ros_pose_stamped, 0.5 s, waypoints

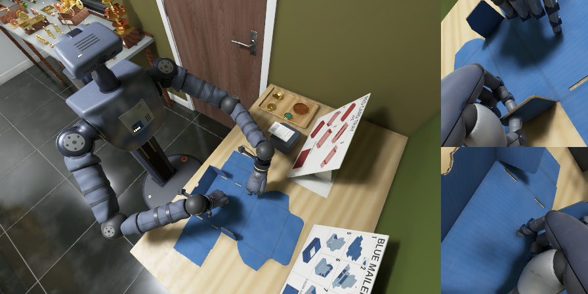R 525 -42 22, 16 -12 -98, -3 99 -13, 70, tips 16 -13 123, 15 101 125, 6 44 74, -10 40 66, -21 39 60. L 622 116 46, 10 12 -99, -12 99 11, 0, tips 18 -36 106, 19 -51 108, 7 -45 63, -10 -43 56, -22 -42 50. Base. Camera 778 -205 969, -39 37 -84, 79 60 -9
right_pose: {position: {x: 0.5249, y: -0.0418, z: 0.0222}, orientation: {x: -0.021, y: 0.995, z: -0.061, w: 0.077}}
right_gripper: {position: 0.0700}
right_thumb: {thumb_x: 0.0156, thumb_y: -0.0126, thumb_z: 0.1228}
right_index: {index_x: 0.0153, index_y: 0.1009, index_z: 0.1251}
right_middle: {middle_x: 0.0064, middle_y: 0.0438, middle_z: 0.0739}
right_ring: {ring_x: -0.0100, ring_y: 0.0401, ring_z: 0.0663}
right_little: {little_x: -0.0209, little_y: 0.0390, little_z: 0.0596}
left_pose: {position: {x: 0.6218, y: 0.1161, z: 0.0458}, orientation: {x: -0.057, y: 0.995, z: 0.056, w: 0.051}}
left_gripper: {position: 0.0000}
left_thumb: {thumb_x: 0.0178, thumb_y: -0.0359, thumb_z: 0.1062}
left_index: {index_x: 0.0192, index_y: -0.0510, index_z: 0.1078}
left_middle: {middle_x: 0.0067, middle_y: -0.0450, middle_z: 0.0626}
left_ring: {ring_x: -0.0100, ring_y: -0.0430, ring_z: 0.0557}
left_little: {little_x: -0.0220, little_y: -0.0419, little_z: 0.0504}
base: {forward: 0.0000, left: 0.0000, turn_left: 0.000}

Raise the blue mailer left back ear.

right_pose: {position: {x: 0.5231, y: -0.0469, z: 0.0052}, orientation: {x: -0.025, y: 0.993, z: -0.094, w: 0.069}}
right_gripper: {position: 0.0546}
right_thumb: {thumb_x: 0.0155, thumb_y: -0.0127, thumb_z: 0.1228}
right_index: {index_x: 0.0205, index_y: 0.0908, index_z: 0.1271}
right_middle: {middle_x: 0.0064, middle_y: 0.0440, middle_z: 0.0744}
right_ring: {ring_x: -0.0102, ring_y: 0.0409, ring_z: 0.0658}
right_little: {little_x: -0.0205, little_y: 0.0391, little_z: 0.0594}
left_pose: {position: {x: 0.5942, y: 0.1122, z: 0.0605}, orientation: {x: -0.061, y: 0.994, z: 0.058, w: 0.069}}
left_thumb: {thumb_x: 0.0191, thumb_y: -0.0447, thumb_z: 0.1017}
left_index: {index_x: 0.0211, index_y: -0.0421, index_z: 0.1011}
left_ring: {ring_x: -0.0101, ring_y: -0.0432, ring_z: 0.0556}
left_little: {little_x: -0.0216, little_y: -0.0420, little_z: 0.0503}
